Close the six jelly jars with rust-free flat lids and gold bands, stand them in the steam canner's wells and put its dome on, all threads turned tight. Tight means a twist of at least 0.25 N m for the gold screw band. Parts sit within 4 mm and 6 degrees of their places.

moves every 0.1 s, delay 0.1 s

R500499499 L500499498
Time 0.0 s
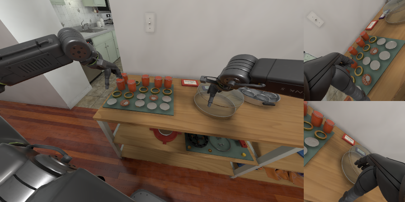C542 R567576341500600500539500592081t513490603i518589604m503590605r489590602l476588586e604522259 L456563355500600500461500408081t513510603i518411604m503410605r489410602l476412586e388535288 E523542

E490501
E465503
E432506
R501500498 E404508
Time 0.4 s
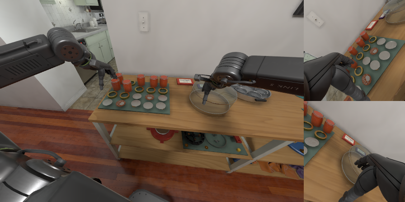C542 R553576348500600500528500596081t513490603i518589604m503590605r489590602l476588586e600522271 L441563349500600500472500404081t513510603i518411604m503410605r489410602l476412586e382535274 E516543

L501499499 E393509
E402509
E430506
hold
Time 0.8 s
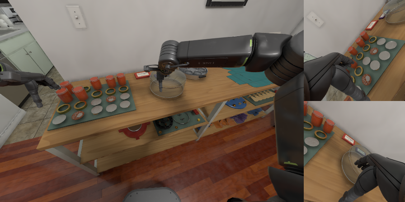C544 R500575359500600500486500599081t513490603i518589604m503590605r489590602l476588586e574521309 L397562314500600500514500401081t513510603i518411604m503410605r489410602l476412586e374534222 E492545

hold
hold
hold
hold
hold
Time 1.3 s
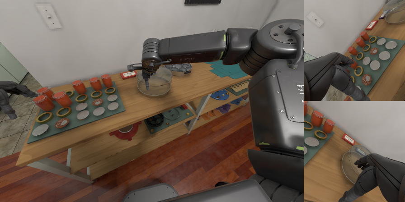C545 R493575359500600500480500598081t513490603i518589604m503589605r489590602l476588586e570521313 L393562308500600500520500402081t513510603i518411604m503410605r489410602l476412586e375534215 E489545

hold
Rm500499500
Ri498500500m500484499r500491501l500498501
Ri496500500m500463488r500464495l502480506
Ri496500500m501452468r502446473l505455497
Ri497500500m502463463r502455456l506448474
Rm502483472l504465460
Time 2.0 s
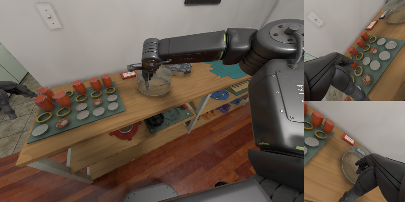C545 R493575359500600500480500598065t513490603i514589604m504546586r490544589l479556590e570521313 L393562308500600500520500402081t513510603i518411604m503410605r489410602l476412586e375534215 E489545

hold
Rm500498494l500499486
Rm500499496r500500498l501500498
R500499499500500501500r500500498l500500498
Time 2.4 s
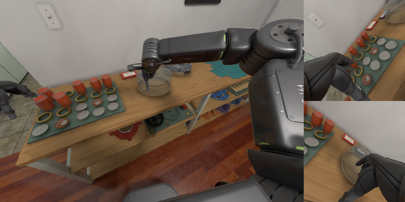C545 R493575359500600500480500598061t513489603i513589604m505536565r491533559l482532552e570521313 L393562308500600500520500402081t513510603i518411604m503410605r489410602l476412586e375534215 E489545

R497500496497501504500
R492502490493503509500r500500498e501501500
R486503483488506516500e503501500
R479503476482509524500e505501499
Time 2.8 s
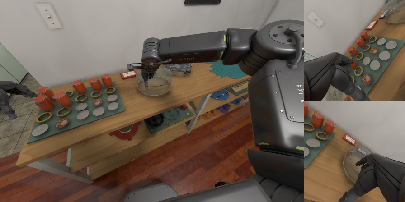C545 R490576356491599493483505598061t513489603i513589604m505536563r491533557l482532551e570521313 L393562308500600500520500402081t513510603i518411604m503410605r489410602l476412586e375534215 E489545

R472499469475513531500r500500499e507503499
R467493464468518537500e508504499
R462483461461524542500e510504499
R460471462453529546500r500501499e511505499
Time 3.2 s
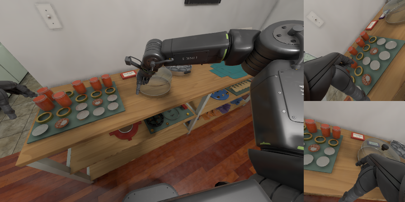C545 R477574344450580467494535594061t513489603i513589604m505536563r491533556l482532550e573522312 L393562308500600500520500402081t513510603i518411604m503410605r489410602l476412586e375534215 E489545

R461459467445534549500e513506499
R466447478436539551500e514507498
R475439492428543552500e515508498
R487435510421547552500e516509497
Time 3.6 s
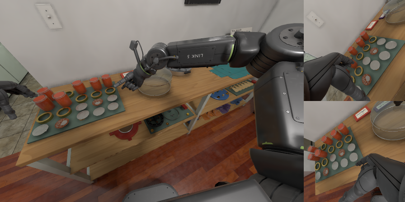C545 R463555335405509469491586550061t513489603i513589604m505536563r491534555l482532550e577523311 L393562308500600500520500402081t513510603i518411604m503410605r489410602l476412586e375534215 E489545

R500440525416547549500e516506496
R514450535415546545500
R524463539417543541500
R533476539419542539500
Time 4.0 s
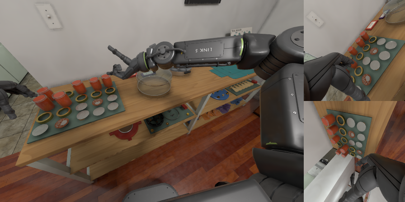C545 R464537345414461533454587481061t513489603i513589604m505536563r491534555l482532550e582523309 L393562308500600500520500402081t513510603i518411604m503410605r489410602l476412586e375534215 E489545

R539490536420541537500
R543504531421541536500
R545517523423542534500
R546526513427542532500
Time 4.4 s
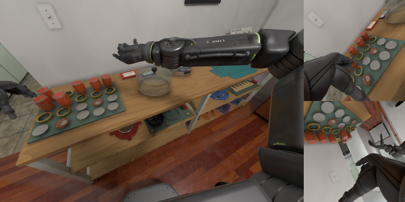C545 R480536361464506593408512464061t513489603i513589604m505536563r491534555l482532550e587520305 L393562308500600500520500402081t513510603i518411604m503410605r489410602l476412586e375534215 E489545

R545533501431542528500
R543536490435541525500
R539536480439540522500e509494490
R535534473445538518500e508493490
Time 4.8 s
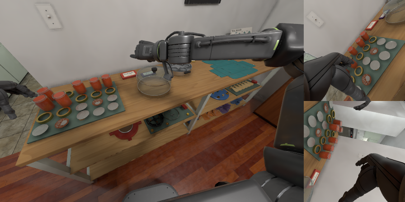C545 R494549360492564577404474512061t513489603i513589604m505536563r491534555l482532550e591518301 L393562308500600500520500402081t513510603i518411604m503410605r489410602l476412586e375534215 E489545

R530530468451535514500e506493491
R525525467457531510500e505494492
R521521467463527508500e504495493
R516515470469522505500
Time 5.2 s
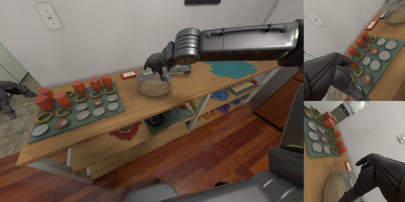C545 R504560349501595530424481562061t513489603i513589604m505536563r491534555l482532550e594516298 L393562308500600500520500402081t513510603i518411604m503410605r489410602l476412586e375534215 E489545

R513511475476517503500
R509506481483512502500
R506503489490507501500
R503501494
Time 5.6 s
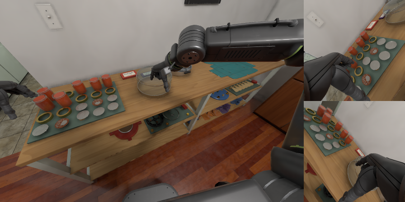C545 R508564339500600502439498580061t513489603i513589604m505536563r491534555l482532550e595516297 L393562308500600500520500402081t513510603i518411604m503410605r489410602l476412586e375534215 E489545

R501500498498501500500
hold
hold
hold
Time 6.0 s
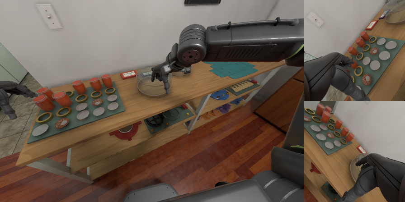C545 R509564339500600500440500580061t513489603i513589604m505536563r491534555l482532550e595516297 L393562308500600500520500402081t513510603i518411604m503410605r489410602l476412586e375534215 E489545

hold
hold
R502499498
hold
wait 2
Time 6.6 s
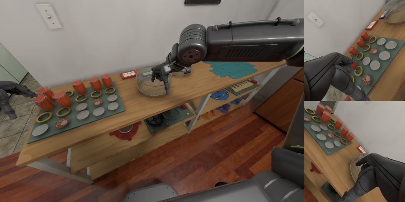C545 R509564339500600500440500580061t513489603i513589604m505536563r491534555l482532550e595516297 L393562308500600500520500402081t513510603i518411604m503410605r489410602l476412586e375534215 E489545

hold
L499501500501499500500
L495505502503494498500
L488512507506487495500
L480520514510479491500e495525501
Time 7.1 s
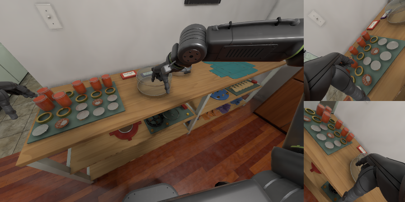C545 R509564339500600500440500580061t513489603i513589604m505536563r491534555l482532550e595516297 L391564310502600503526502403081t513510603i518411604m503410605r489410602l476412586e374537215 E489545

L475529521514472488500e494535502
L475537527519467484500e494546506
L480543533523465481500e496556510
L490546539527466478500e500562516
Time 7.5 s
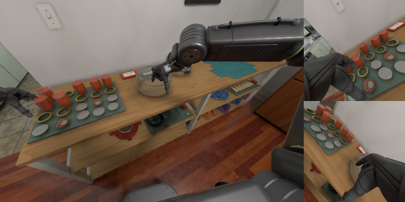C545 R509564339500600500440500580061t513489603i513589604m505536563r491534555l482532550e595516297 L383576319515595526560512421081t513510603i518411604m503410605r489410602l476412586e372552216 E489545

L506544545530470476500e504565521
L524540548532475474500e509565527
L541532549533482473500e514563532
L554523546533488473500e518557534
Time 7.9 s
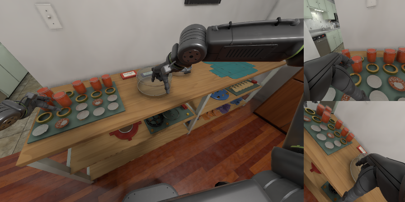C545 R509564339500600500440500580061t513489603i513589604m505536563r491534555l482532550e595516297 L388590336527573563585513449081t513510603i518411604m503410605r489410602l476412586e375573225 E489545

L562513540531494474500e519548533
L564505532527499476500e519538531
L558500523521502480500e517529526
L545498515515503485500e514521519
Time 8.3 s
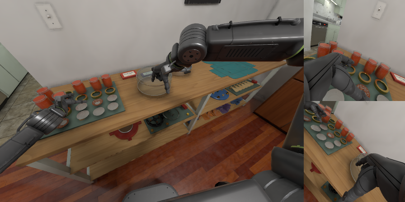C545 R509564339500600500440500580061t513489603i513589604m505536563r491534555l482532550e595516297 L408592349540540583590503456081t513510603i518411604m503410605r489410602l476412586e381587235 E489545

L529497508510503491500e509512512
hold
hold
hold
